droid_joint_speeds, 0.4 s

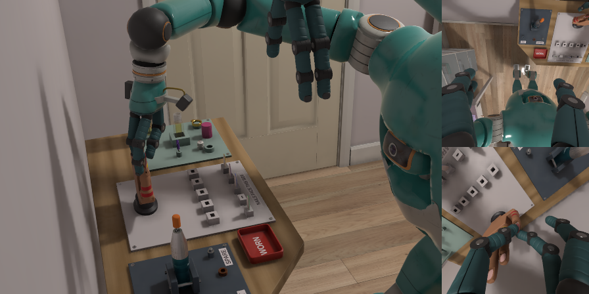R joints 122 62 -75 89 98 -91 1, 585 -159 952, 12 3 -99, 59 81 9, 19, tips 0 -3 143, 12 57 147, -12 8 144. L joints 163 64 -86 85 -48 114 -26, 417 139 1208, 0 0 -100, 0 -100 0, 126, tips 0 75 145, 12 -74 147, -12 -74 147. Torso joints 366. Base. Camera 668 794 1484, -20 -85 -49, -97 25 -5

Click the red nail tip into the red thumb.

[-0.03, 0.00, 0.00, 0.00, -0.02, 0.03, -0.01, 0.97, 0.000, 0.000, 0.000, 0.000, 0.000, 0.000, 0.000, 0.000, 0.000, 0.00, 0.00, 0.00, 0.00, 0.00, 0.00, 0.00, 0.00, 0.000, 0.000, 0.000, 0.000, 0.000, 0.000, 0.000, 0.000, 0.000, 0.000, 0.000, 0.000, 0.000]
